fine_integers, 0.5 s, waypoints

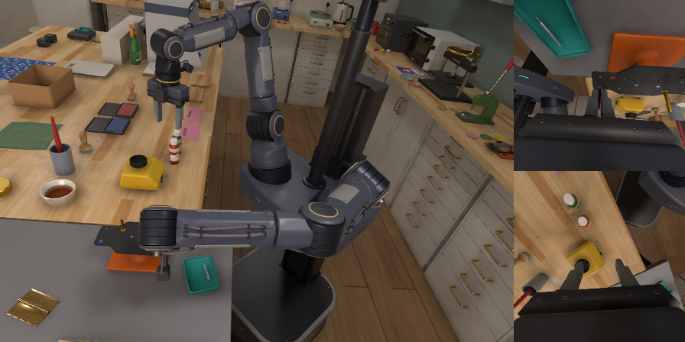R 380 -310 214, 1 0 -100, -37 93 0, 60. L 541 -26 89, -47 -48 -74, 72 -70 0, 5. Camera 848 453 702, -62 -52 -59, -71 69 14
38033,-31009,21422,-5978,30784,25,5958,54069,-2610,8857,24848,10499,-9530,471

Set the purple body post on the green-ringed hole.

38084,-30994,21414,-5983,30782,21,5958,54046,-2667,9104,24917,10564,-9479,1471
